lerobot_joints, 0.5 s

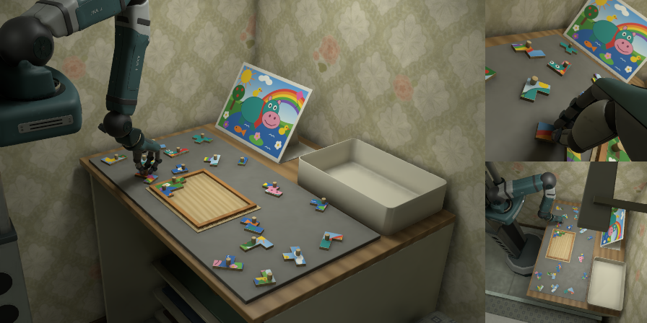R joints -27 71 129 -58 17, 379 192 37, -4 18 -98, 97 23 0, 3, tips 15 36 124, 21 51 125, 4 56 126. Torso joints 808. Camera -152 -1271 850, 46 77 -45, 86 -50 2
{"j1.pos": -27.2, "j2.pos": 71.3, "j3.pos": 128.6, "j4.pos": -58.2, "j5.pos": 17.4, "grip.pos": 3, "thumb_x.pos": 15.2, "thumb_y.pos": 36.0, "thumb_z.pos": 124.1, "index_x.pos": 20.5, "index_y.pos": 50.7, "index_z.pos": 124.8, "middle_x.pos": 4.5, "middle_y.pos": 56.4, "middle_z.pos": 125.5, "t1.pos": 808.0}

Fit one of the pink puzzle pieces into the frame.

{"j1.pos": -28.1, "j2.pos": 67.3, "j3.pos": 130.6, "j4.pos": -55.4, "j5.pos": 9.0, "grip.pos": 0, "thumb_x.pos": 15.1, "thumb_y.pos": 39.7, "thumb_z.pos": 123.2, "index_x.pos": 21.2, "index_y.pos": 49.9, "index_z.pos": 124.8, "middle_x.pos": 3.9, "middle_y.pos": 54.2, "middle_z.pos": 124.7, "t1.pos": 807.9}
